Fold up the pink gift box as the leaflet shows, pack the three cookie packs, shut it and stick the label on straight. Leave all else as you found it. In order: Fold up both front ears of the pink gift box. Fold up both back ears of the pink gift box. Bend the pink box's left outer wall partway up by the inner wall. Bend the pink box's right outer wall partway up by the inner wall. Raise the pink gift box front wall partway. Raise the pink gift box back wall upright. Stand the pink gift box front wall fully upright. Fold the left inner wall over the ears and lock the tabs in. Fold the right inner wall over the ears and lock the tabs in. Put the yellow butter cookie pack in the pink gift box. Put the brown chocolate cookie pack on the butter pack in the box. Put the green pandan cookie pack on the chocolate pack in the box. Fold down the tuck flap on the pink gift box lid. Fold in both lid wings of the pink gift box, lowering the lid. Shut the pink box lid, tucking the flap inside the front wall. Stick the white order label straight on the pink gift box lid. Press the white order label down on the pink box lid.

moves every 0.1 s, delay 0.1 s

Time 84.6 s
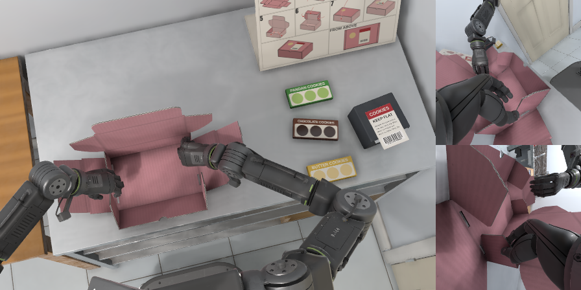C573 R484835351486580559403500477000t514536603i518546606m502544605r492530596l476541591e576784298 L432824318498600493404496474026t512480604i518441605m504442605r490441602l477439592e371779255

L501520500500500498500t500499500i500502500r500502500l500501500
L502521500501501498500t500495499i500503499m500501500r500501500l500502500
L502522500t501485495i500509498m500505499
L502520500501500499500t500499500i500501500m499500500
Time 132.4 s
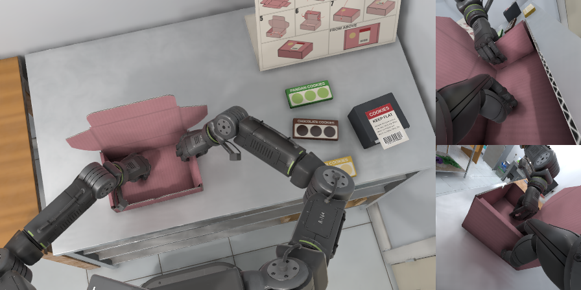C573 R486842348495600499403495475012t513533602i517557604m503558604r489558601l477557592e564781310 L451846336501600500424501435000t512460597i520462604m503462603r490458602l477457592e386789266

Rr500497500l500497499
hold
Rt504529482i499483494m501492498r500497500l500497500
hold
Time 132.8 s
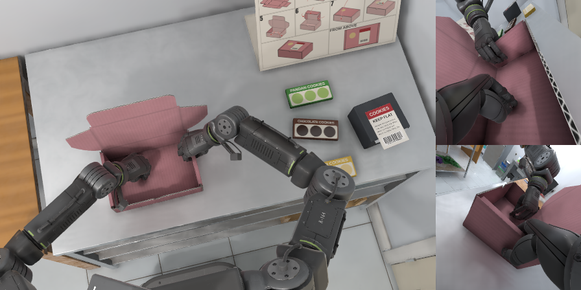C573 R487842349495600499403495475004t513536602i518552604m503553603r489555601l477554591e564781310 L451846336501600500424501435000t512460597i520462604m503462603r490458602l477457592e386789266

Rt504527483r501497499l501498500
R499499499499500503500t505528483i499484494m500493498r501497499l501497499
R499498499498500508500
R500498499497499512500
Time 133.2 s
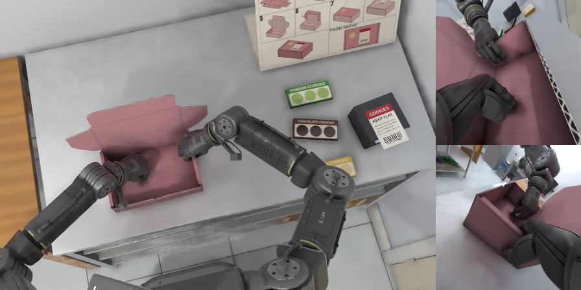C573 R487842349494600499403494475004t513536602i518552604m504553604r490553601l477553592e564781310 L451846336501600500424501435000t512460597i520462604m503462603r490458602l477457592e386789266

R500497499496499515500
R499497499497500513500t505529482l501498500
hold
hold
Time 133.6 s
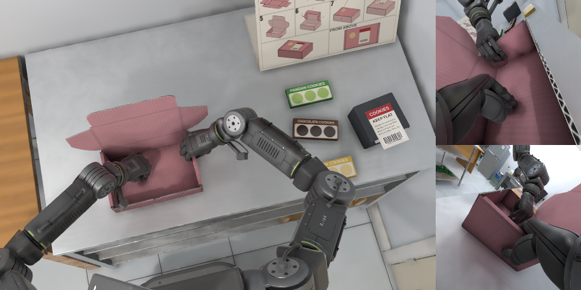C573 R487842348480598494406479475004t514535602i518551604m504552604r490553601l477554591e565784307 L451846336501600500424501435000t512460597i520462604m503462603r490458602l477457592e386789266

hold
Rt504531481r499499500
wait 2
R497497500501501498500
R497498500502501493500
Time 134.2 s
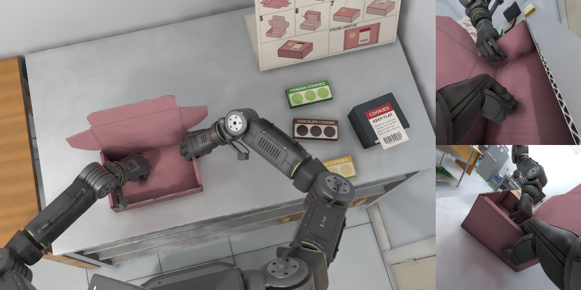C573 R487842348479598494406478474004t514535603i518551604m504551604r489553601l478554592e564784307 L451846336501600500424501435000t512460597i520462604m503462603r490458602l477457592e386789266

R496498500503501489500
R495498499503502487500
R495499499503502486500
R495499500503501488500
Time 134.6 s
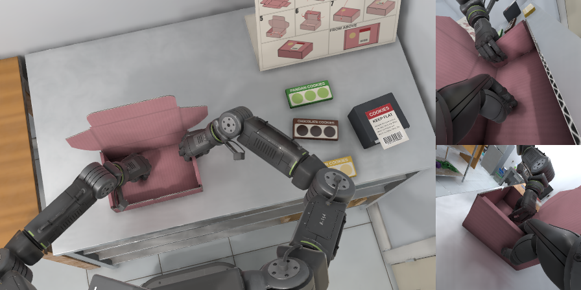C573 R487842348491600498404490474004t514535602i518551605m504552604r489553601l478553592e564782309 L451846336501600500424501435000t512460597i520462604m503462603r490458602l477457592e386789266

R496500500501501497500
R498500500499500505500e501500499
R499501500498500508500
R498500500t504531480r501498500l499499500
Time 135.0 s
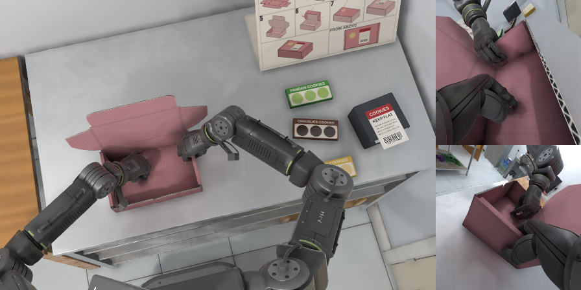C573 R486842349497600499403497475004t514535603i518551604m504552604r489553601l478552592e563781311 L451846336501600500424501435000t512460597i520462604m503462603r490458602l477457592e386789266

hold
hold
L499485499
L499469499
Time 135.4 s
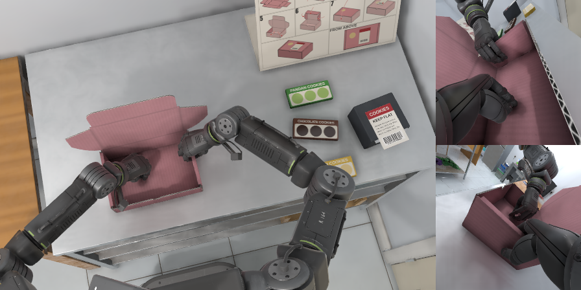C573 R486842349493600498403493475004t514535603i518551604m504552604r490552602l477552592e564781310 L451846336501600500424501435000t512460597i520463604m503462603r490458602l477457592e386789266

L500453500
Rt504529481i498483493m500493497r500497499l500497499 L501450498500499500500
L506461495501494496500i499500500
L510475494501488493500i498501499
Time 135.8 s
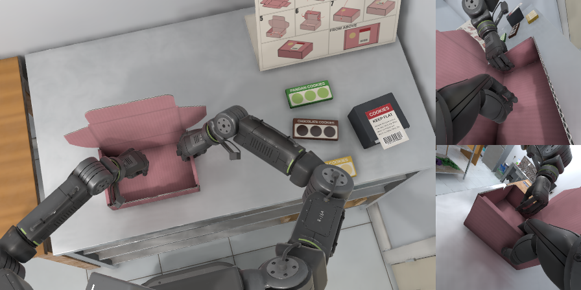C573 R485842349493600498404493475004t514536602i518552605m504552604r490553602l477552592e564781310 L451834336501600500424500435000t513460597i523456606m503462603r490458602l477457592e382785267

L513486493502485491500i498502499
L515489493502483490500
L516491493503483490500t495503502i499501500
L516491492502482490500t494514503i499500500m500497501
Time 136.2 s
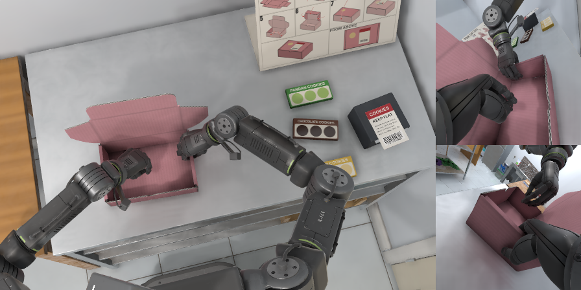C573 R486842349493600498404492475003t514536602i516552605m503552604r490552601l477551591e564781310 L455827334510600503436508424000t512460597i521457606m503462603r490458602l477457592e382787263

L515491492503483490500t494513503i499500500m500497502
Rm501492497l501500500 L515491492503483490500
L515491493503483490500t496509501m500498501
L515492492502482490500t500504501i499501500
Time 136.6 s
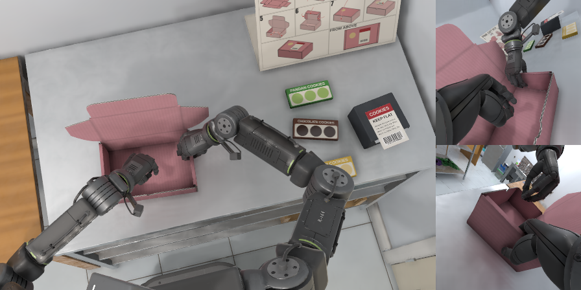C573 R486842349493600498403492475003t514537602i516553605m503552604r490552601l477551591e564781310 L461823332521597509455518413000t508471600i520457606m503459605r490458602l477457592e386794257

L516491492502482490500t502501502
Rl499500500 L517492492503483490500
L525496495503484491500t502501502
L535500497502485492500t503489497i498508497m500503498
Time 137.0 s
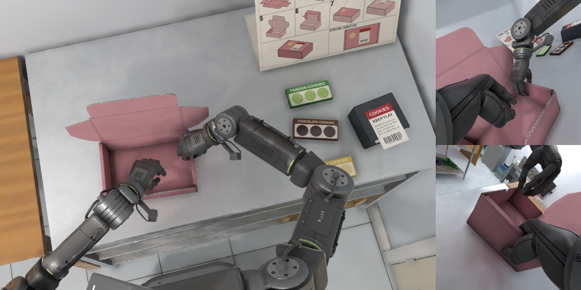C573 R486842349493600498403492475003t514537602i516553605m504552604r490552601l477551591e564781310 L467820330529594517477524406004t508474602i519457606m503459605r490458602l477457592e394801250

L543504499502486492500t505475490i498515493m501507496e552521492
L544505500502488493500t506467482i497520489m501510494
L534507500502492495500t505476487i499514492m500507496
L522509500t504486494i501509496m500505498
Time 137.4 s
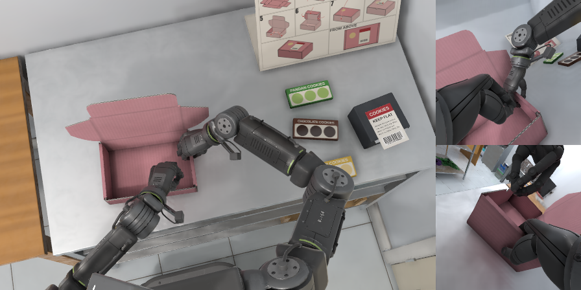C573 R486842349493600498403492475003t514537602i516553605m504552604r490552601l477551591e564781310 L478821330534591524494527404000t510466600i516463604m504460604r490458602l477457592e411809247

L513511501t501507504i502492503m499498501
Rt503528482m500492496r500498500l500499500 L509511501t501505504
L505508501
Lt501500501
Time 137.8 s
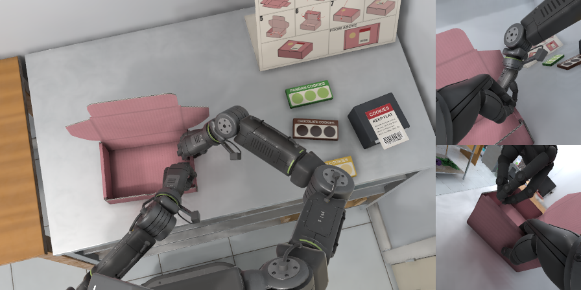C573 R486842349493600498403492475003t514537602i516553605m504552604r490552601l477551591e564781310 L487824331536589527500529404000t509467602i517461605m504458605r490458602l477457592e418810246

L501501499t501499500
hold
Lt502499500
Lt502499501i500498501m500501500
hold
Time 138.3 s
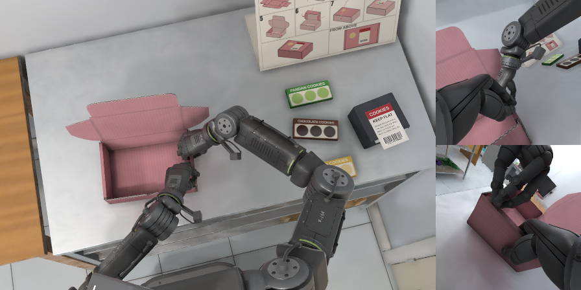C573 R486842349493600498403492475003t514537602i516553605m504552604r490551602l476551591e564781310 L488825331536589527500529404000t511468603i518459605m503457605r490458602l477457592e419810245

L499499499t502496498i499503499m500502499
L499500498t503482491i498512495m500506497
Lt505470482i497519490m501510494
Lt504478488i499514493m501507496
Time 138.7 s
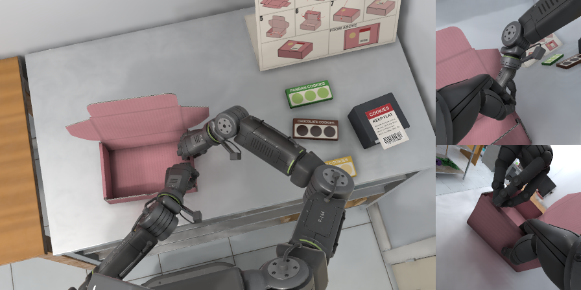C573 R486842349493600498403492475003t514537602i516553605m504552604r490551602l476551591e564781310 L488825331536589527499529404000t512465603i517459605m503459605r490458602l477457592e418810245

L499499499t503489495i500509496m501503498
Lt502499499i500502499m501501499
Rt502528483i501481492r500497499l501499500 Lt501506501i500498500m500500501
R500501499t501522488i501484494m500494498r500498499 Lt500505501i499498501
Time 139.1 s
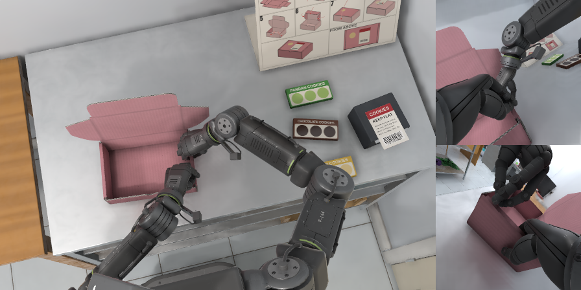C573 R486842349493600498403492475003t513537602i516553605m504552604r490551602l477551591e564781310 L488825331536589527500529404000t511463601i519461604m503459604r490458602l477457592e418810245

R500503499t500519490i501487495m500495498l500499500
R500504499t499516492i501488496r500499500 Lm500501499
Rt499515493i501489496m500496498
Rt499513494i500490497m500497499r501500500 Lt502487495i499508497m500504497
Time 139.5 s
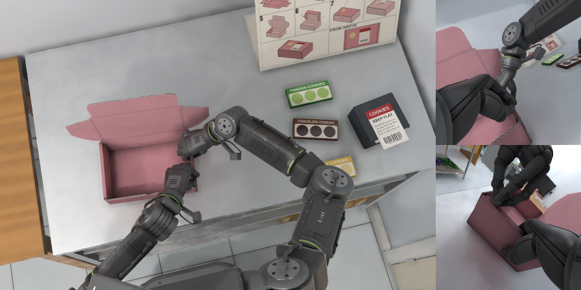C573 R486842349492600498403492475004t513536602i517553605m503552604r489551602l477550592e563781310 L488825331536589527500529404000t511466602i519459605m503459605r490458602l477457592e418810245

Rt498512495i500491497r500499500 Lt501493498i499504498m500502499
Rt498511495 Lt500501501i499500500m501500500
Rr500499500 Lm501500500
R500504499i499492497l500501500
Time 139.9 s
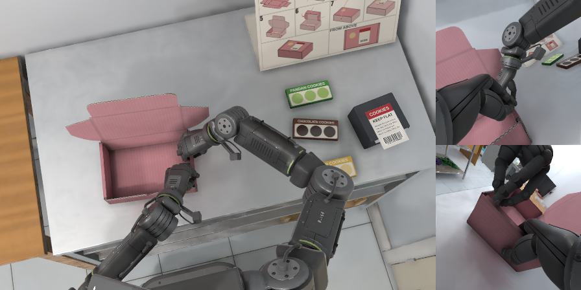C573 R486842349492600498403492475004t513536602i518553605m503552604r489551602l477550592e563781310 L487825331536589527500529404000t511465602i519461605m504459605r490458602l477457592e418810245

Rm501497499 L497501499
R500504499 L491504498
R500504499t498510496i500492498l500499500 L489507498
R500505499 L491508499
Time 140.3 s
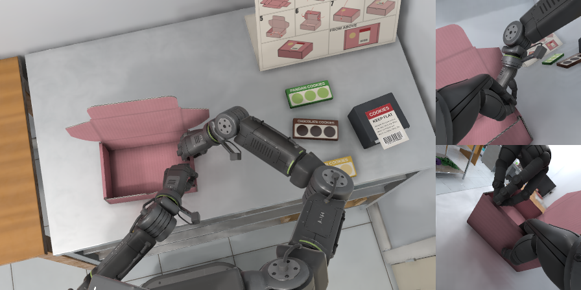C573 R486842349492600498403492475004t513536602i517553604m504553604r490552602l477551592e563781310 L486826330536589527500529404000t511466602i519460605m504459605r490458602l477457592e417810245

Rm500497499 L496509499t501495498i499504498m500503499
L498511500t501482491i498512494m500507496
R500504499 L500511499t502487495i499508497m500505498
L499514500499499501500t501498499i501504498m500502499
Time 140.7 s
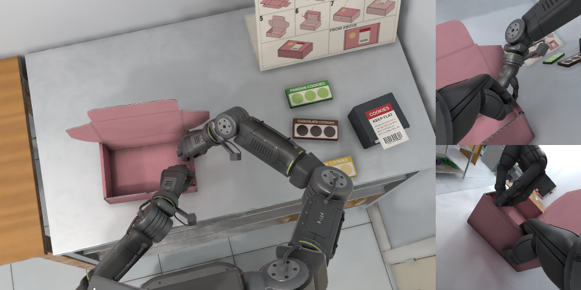C573 R486843349492600498403492475005t512536602i518554605m504553604r490552602l476551592e563781310 L485827330537589528500530405000t511463601i516459605m503459605r490458602l477457592e416810244

R500504499 L499514500t501504501i503501500m500501500
R499504499 L500513500m500500499
R499505499 L501514499i499500500
L501515500
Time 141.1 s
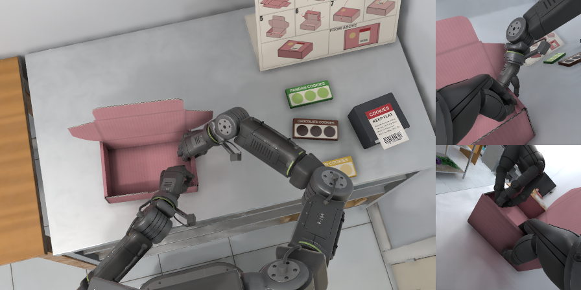C573 R486843349493600499403492475005t512535602i517553605m504552604r490552602l477551592e563781310 L484828330537588528501530405000t512466602i520458605m503459605r490458602l477457592e416810243

Rt501511496 Lm500501500
R499505500 Lt501487495i498509496m501504498
Lt503475487i497517492m501508496
R499505500t501512495i500493498m500498500r500498499 Lt503473484i496519490m501509495
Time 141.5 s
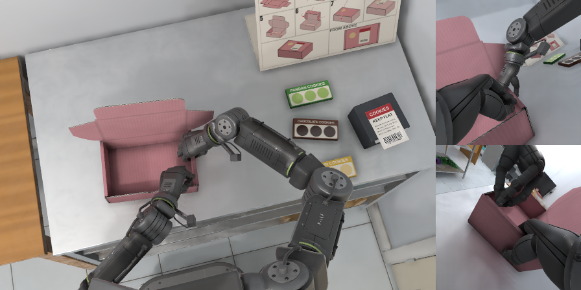C573 R486843349493600499403492475005t512535603i517552605m504552603r490551602l477550592e563782310 L484828330538588529501531405000t512462601i521457606m504459605r490458602l477457592e416810242

R499505500 Lt501484491i497514494m500507497
Lt503484491
L500499498t506475484i499516491m502510495
L498499498t506477486i500515492m501509495
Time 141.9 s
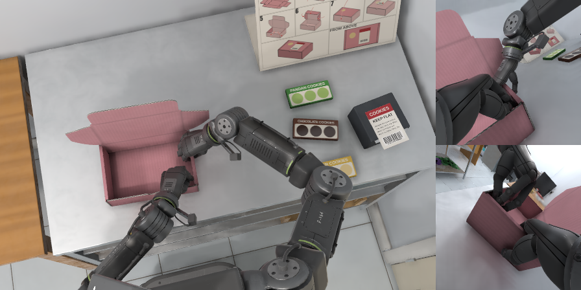C573 R486844349493600498403492475005t512535603i518553605m504552604r490551602l477551592e563782310 L484832330536589527500529404000t510461601i516462604m503459605r490458602l477457592e416811242

R500504499 L496498499t506480488i500513493m501508495
L494498499t504486492i500509495m501506496
L493492499t505482490i499511494m501508496
R500505498 L492482498t506479488i499514492
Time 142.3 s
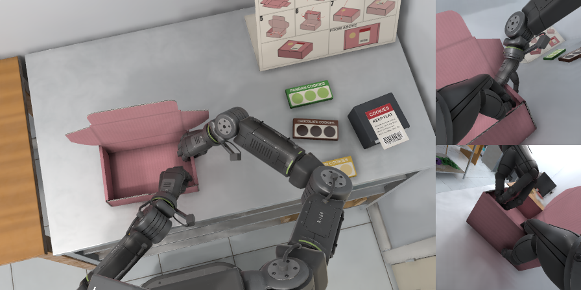C573 R486844349492600498403492475005t512535602i518553605m504552604r490551602l477551592e563782310 L483832330536589527500529404000t510460600i516463604m502459605r490458602l477457592e415810242

Rt502511496r500499500l501499500 L492472498t507476485i499515491m502510494
L492467499t507475484i498516491
L493473499
L495484499t504483489i499511494m501509495
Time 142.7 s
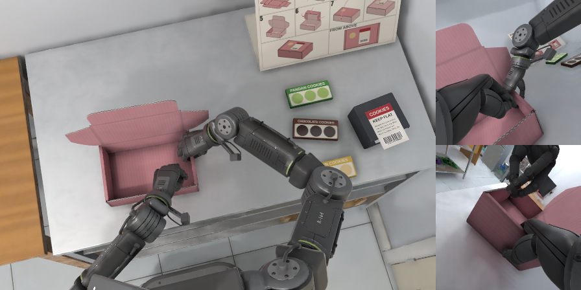C573 R486844349492600498403492475005t513535603i518553605m504552604r489552602l477551592e563782310 L480822330536589527500529404000t511458600i518463604m503458605r490458602l477457592e413810243

R500504499 Lt502491495i499507497m500506497
Lt501498498i501503499m500504498
R500504499 Lt500506501i501497501m500502500
R500505499 Lt499507502i500497501m501501500
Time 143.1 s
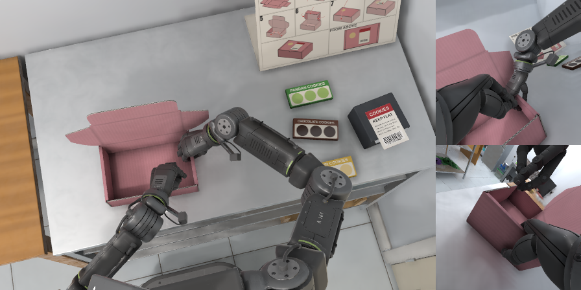C573 R486844349492600498403492475005t513535603i518553605m504552604r489552602l477551592e563782310 L479820330536589527500529404000t511459600i520463604m502458605r490458602l477457592e412809244

Lt499506501i500497501
hold
R500504498t501506498i500496499m500499499l500499500 L500498500
R500503498t499500500i500499500m500499500r500499500l500499500 L500496500i501497501
R500501498t500499500i500501500m500501500r500501500l500501500 L500494500
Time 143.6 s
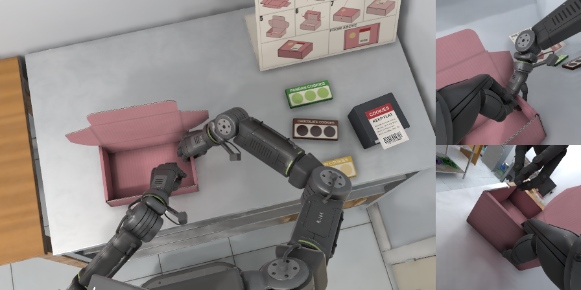C573 R486844349492600498403492475005t513535603i518553605m504553604r489552602l477551592e562782310 L479820330536589527500529404000t511463600i519462604m503459605r490458602l477457592e412809244

R500500499t500499500i500502500m500502500r500502500l500502500 L500493499
R500498499t500498500i500502500m500503500r500503500l500503500 L500492499t499504501i501497501
R500497499t500498500i500503500m500503500r500504500l500504500 L500492498
R500496499t500496500i500503500r500504500l500504500 L500494498
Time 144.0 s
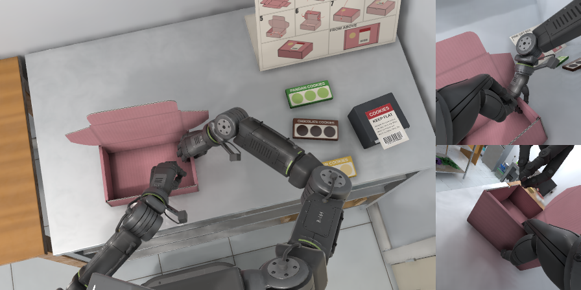C573 R486844349493600498403492475009t513533603i518555605m504555604r489554602l477553592e563782310 L479817330536589527500529404000t511463600i519461604m503459605r490458602l477457592e412809245

Rt500492501r500503500l500506500 L500496499
Rt500492501i499500500m500501501r500502500
Rt500493501
hold
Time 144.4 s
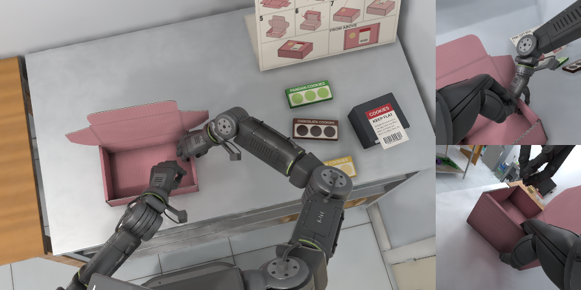C573 R486843349493600498403492475019t512526604i518558605m504557604r489558602l477559592e563782310 L480816330536589527500529404000t510465601i520460605m503459605r490458602l477457592e413809246

Rt500497500i500501500 Lt499501500i500499500
R500497498t500498500 L499497499e497496503
R500491498e500491500 L499491499t499500501e497489503
R500482499e500482500 L499482499e497481502
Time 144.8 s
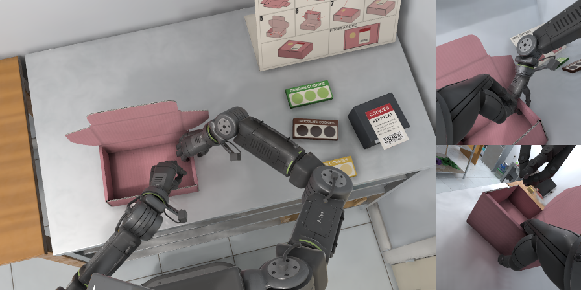C573 R486843349493600498403492475023t512522604i517558605m504557605r489558602l477560592e563782310 L480816330536589527500529404000t510466601i519461604m503459605r490458602l477457592e412809246

R499475499e499476501 L500475498i501498501e499476501
R499473499e499474501 L500473498e500474501
R499477499e499477500 L500478499i500499500m500501499e500476500
R500486499 L500486499e500485500
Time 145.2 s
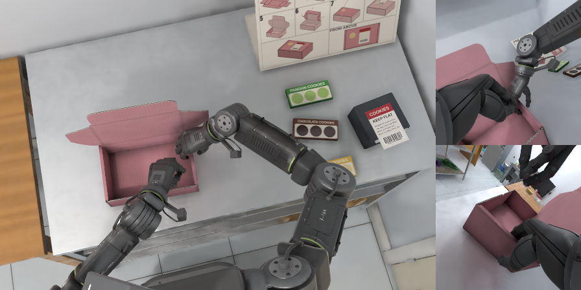C573 R486836349493600498403492475024t512521604i517558605m504557605r489558602l477560592e563774310 L480808330536589527500529404000t510465601i520460605m503458605r490458602l477457592e412802246

hold
L499499499i499500500
Li499501500
hold
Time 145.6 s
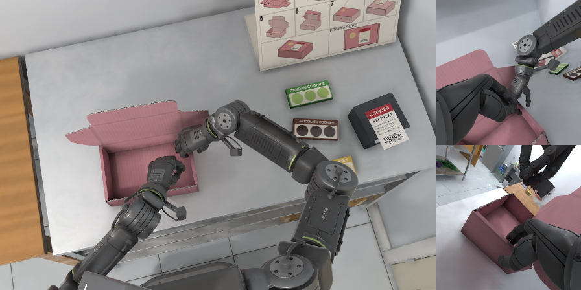C573 R486833349493600498403492475024t512521604i517558605m504557605r489558602l477560592e563771310 L480805330536589527500529404000t510465601i519460605m503458605r490458602l477457592e412798246

Lt499507501i500499500m501500500
R500498499 L498499498t499505501i500495501m500494500r500494500l499495500
R500487499 L481500497t499509501i501487502m500493499r500488500l500488500
R499474499 L461502496501500501500t500512501i501482501m500484500r500485500l500487500
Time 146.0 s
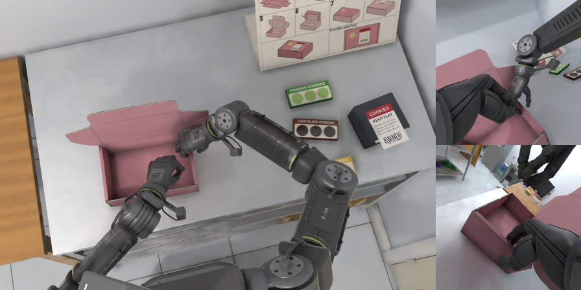C573 R486833349493600498403492475024t512521604i517558605m504557605r489558602l477560592e563771310 L479805330536589527500529404000t509469602i518460605m504457605r490457602l477456592e412798246

R499465499 L445503495t501513501i500481500r500485500l500486500
R500463498500501500500t500497500i500502500m500503500r500503500l500503500 L439504495502500501500t502509501i499492498m500488501
R507471497500507499500t500491500i500508500m500509500r500509500l500508500 L438504495502500501500i499493499l500493500
R515482495500513499500t500486500i500513500m500514500r500514500l500513500 L439504495502499502500e449472479
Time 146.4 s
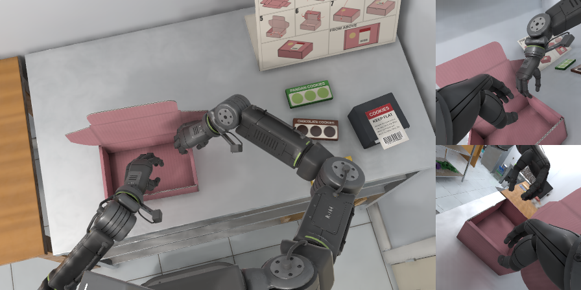C573 R486824349493600498403492475024t512521604i517558605m504557605r489558602l477560592e566767311 L466806329535589528500530404025t510481603i519443606m504443605r490441602l477441592e398794240

R521490494500518499500t500483500i500517500m500517500r500516500l499516498 L440504494t501500500e451468480
R524493493499520500500t500482500i500517500m500517500r500516500l499515496 L440503495501499502500
R524494492499521500500r500511500 L439503495501500502500
R524494492499521499500 L439503495502500502500t501500501
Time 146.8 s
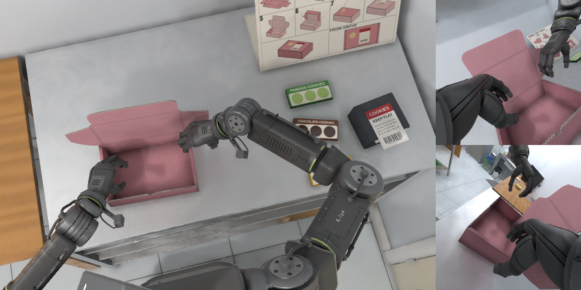C573 R492817347494600500400494494061t512503604i517577605m504577606r489577603l476579590e576764307 L442808327533590530500532405032t511483604i518439605m503439605r490438602l477436592e381784232

R523494492499520499500 L442495498503499503500
R524494493499520499500 L447486501504499504500
R524494493500520499500 L451479503505499505500
R525494493500521499500 L452476504506499506500
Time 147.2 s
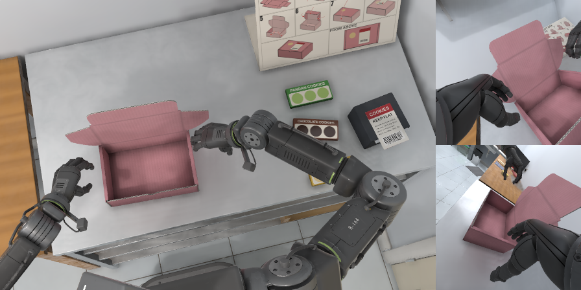C573 R500815345495600500402495519074t512496604i517582605m504582605r489582602l476583588e585759301 L421807326530590533499534406032t512483604i518439605m503438605r490438602l477436592e368770226

R530496492499520499500 L452476504506498506500
R536499492499520499500 L454477504506498505500
R541501492499520499500 L467483503504499504500
R544502492500521499500 L483490501
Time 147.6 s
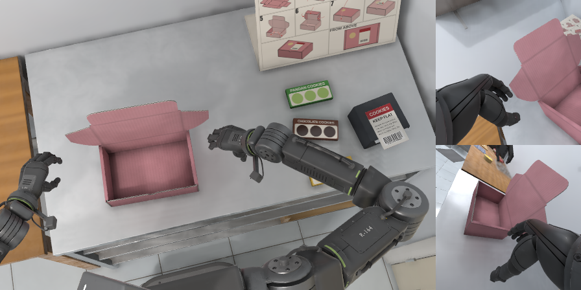C573 R510814343496600500410496543074t512496604i517582605m504582605r489582602l476583588e593754294 L404799328524589539498541409032t512483605i518439605m503438605r490438602l477436592e361757223

R544502493500521499500
R544503493500520499500
R544503493499520499500
R544502492499520499500
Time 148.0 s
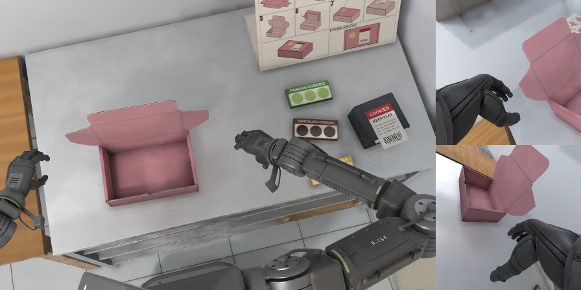C573 R526815341497600501423497564074t512496604i517582605m504582605r489583602l476583588e601744285 L400796328522589541498542409032t512483605i518439605m503438605r490438602l477436592e359753222

R544502492499521499500
R544503492499520499500
R546505494500518499500
R550508496500516499500
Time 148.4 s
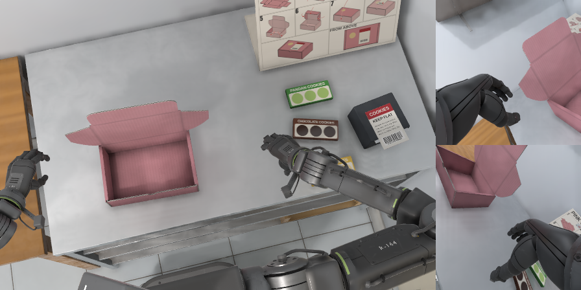C573 R541816339498600501441499581074t512496604i517582605m504582605r489583602l476583588e605733280 L400796328522589541498542409032t512483605i518439605m503438605r490438602l477436592e359753222

R553509497500514499500
R554510498499513499500
R554510497499513500500
R553510497499513499500
